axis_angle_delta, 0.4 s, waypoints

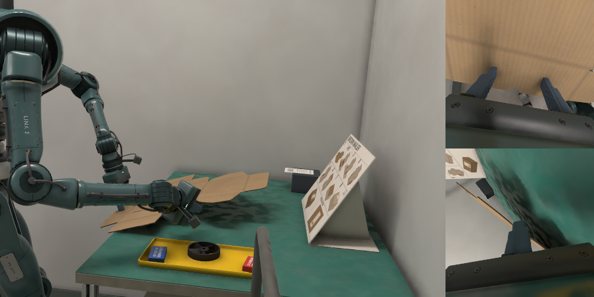R 499 -254 832, 74 54 -41, -49 2 -87, 0. L 389 81 753, 27 -20 -94, -59 -81 0, 79. Base. Camera -43 -1393 1251, 47 86 -19, 88 -46 6

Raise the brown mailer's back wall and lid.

right position: 3.2 2.4 -1.0; rotation: 0.44 -0.41 -0.80 0.6
left position: 0.1 0.0 -0.1; rotation: -0.61 0.34 -0.72 0.2; gripper: 8.0
base: 0.0 0.0 0.0
